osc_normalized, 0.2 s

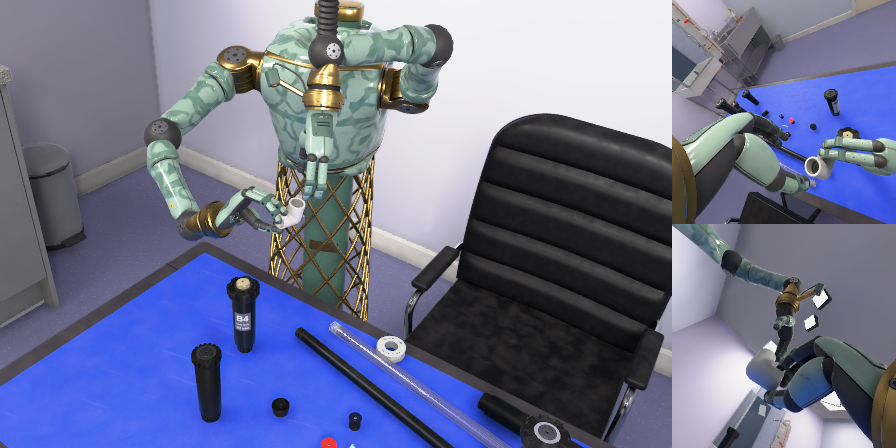R 474 8 258, 35 93 -9, 2 9 100, 17, tips 12 18 105, 18 53 106, 4 43 104. L 462 49 334, -11 -21 -97, -90 -40 19, 54, tips 13 -6 105, 18 -73 106, 4 -73 105. Camera 1330 227 848, -82 -12 -56, -18 98 6

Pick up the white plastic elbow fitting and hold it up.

[-0.008, 0.025, 0.007, 0.013, -0.019, 0.013, 0.95, 0.000, 0.000, 0.000, 0.000, 0.000, 0.000, 0.000, 0.000, 0.000, 0.000, -0.011, -0.007, 0.000, 0.000, 0.000, -0.35, 0.000, 0.000, 0.000, 0.000, 0.000, 0.000, 0.000, 0.000, 0.000]
